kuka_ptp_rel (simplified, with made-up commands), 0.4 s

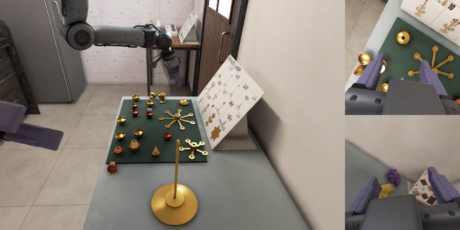R joints -38 12 3 134 -22 -11 -40, 398 -169 430, 89 42 -17, 38 -48 79, 94. L joints -14 -7 69 98 -35 -64 22, 160 596 157, 18 26 -95, 81 -58 0, 70. Torso joints 726. Base. Camera 651 -263 597, -42 72 -55, 85 52 3

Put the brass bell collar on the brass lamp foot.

R: PTP_REL {A1 0.04, A2 -0.03, A3 -0.05, A4 -0.02, A5 0.02, A6 -0.02, A7 -0.03}
L: PTP_REL {A1 -3.92, A2 -1.16, A3 -7.54, A4 -9.03, A5 16.13, A6 23.84, A7 -8.50}
